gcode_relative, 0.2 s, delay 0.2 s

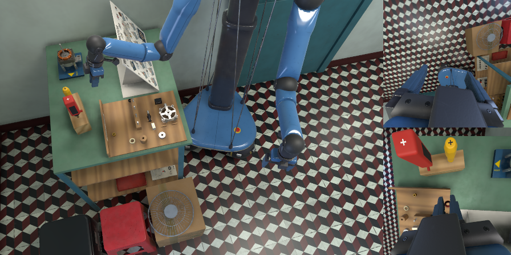R 354 -622 205, 17 -23 -96, -81 -58 0, 16. L 594 231 141, 0 0 -100, 0 -100 0, 94. Base. Camera 1103 -108 1356, -46 -3 -89, -15 99 4

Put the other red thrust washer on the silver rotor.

T1 G91 G1 X-35.0 Y-29.1 Z16.7 A-0.9 B-0.3 C-4.8 S11.2
